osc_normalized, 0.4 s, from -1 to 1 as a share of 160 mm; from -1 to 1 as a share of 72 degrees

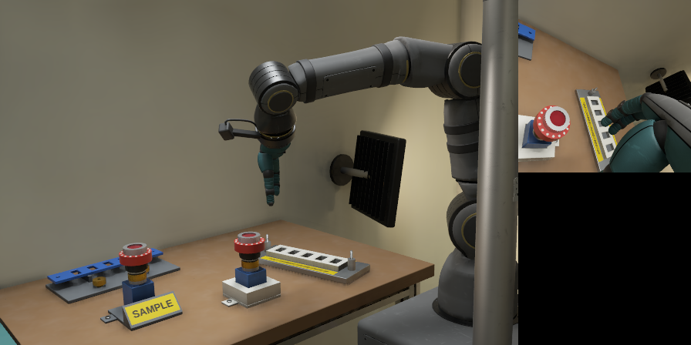R 299 265 212, 0 0 -100, 77 -64 0, 65, tips 12 0 104, 17 78 105, 3 78 105. Base. Camera -455 858 428, 78 -59 -18, -61 -79 -4

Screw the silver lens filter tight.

[-0.002, 0.003, 0.001, 0.000, 0.000, 0.000, -0.62, 0.000, 0.000, 0.000, 0.000, 0.000, 0.000, 0.000, 0.000, 0.000, 0.000, 0.000, 0.000]
